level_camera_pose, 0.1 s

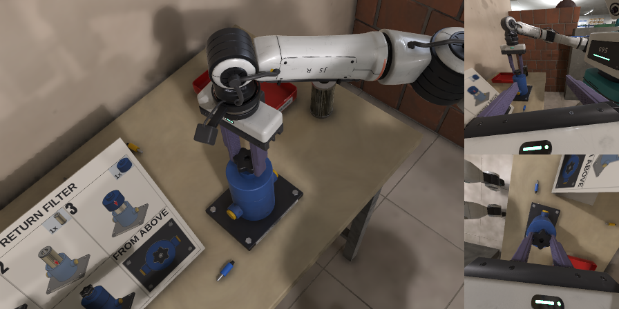R -49 664 404, 0 100 1, -79 -1 62, 43. L -120 566 71, 62 20 76, 78 -11 -61, 128. Camera 1695, -10 84 53, 99 12 0
R488666351500600501421499562043 L470642268562520576578489439128

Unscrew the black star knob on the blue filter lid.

R488666351500600500402500519034
